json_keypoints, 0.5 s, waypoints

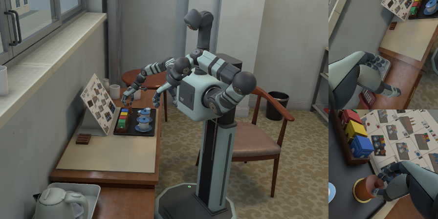R 165 -675 706, 8 6 -100, 100 1 8, 27, tips 12 19 104, 20 59 105, 5 59 105, -9 35 50. L 333 157 1075, -12 13 -98, -64 75 18, 70, tips 13 2 105, 17 -81 105, 3 -81 105, -11 -81 102. Base. Camera 1013 1326 1678, -45 -79 -42, -88 48 4
{"right": {"points": [155.0, -681.9, 825.0, 141.2, -675.6, 703.6, 188.5, -675.1, 707.5], "thumb": [12.2, 19.1, 104.4], "index": [20.2, 58.7, 105.2], "middle": [5.4, 59.5, 105.4], "ring": [-9.0, 35.1, 50.4]}, "left": {"points": [346.8, 140.9, 1193.5, 304.0, 190.6, 1083.3, 361.6, 122.8, 1067.4], "thumb": [12.5, 2.2, 104.7], "index": [17.2, -80.9, 105.2], "middle": [3.5, -80.6, 105.4], "ring": [-10.6, -81.1, 102.0]}, "base": [0.0, 0.0, 0.000]}

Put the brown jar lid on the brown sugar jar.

{"right": {"points": [155.3, -682.1, 838.4, 140.6, -675.6, 717.0, 189.8, -675.0, 721.1], "thumb": [12.4, 18.6, 104.4], "index": [20.2, 59.8, 105.2], "middle": [5.4, 60.7, 105.4], "ring": [-8.9, 33.9, 55.5]}, "left": {"points": [346.7, 141.1, 1193.6, 303.9, 190.8, 1083.3, 361.6, 122.7, 1067.5], "thumb": [12.3, 2.9, 104.5], "index": [17.1, -80.9, 104.9], "middle": [3.5, -80.5, 105.4], "ring": [-10.4, -81.0, 102.1]}, "base": [0.1, 0.0, 0.000]}
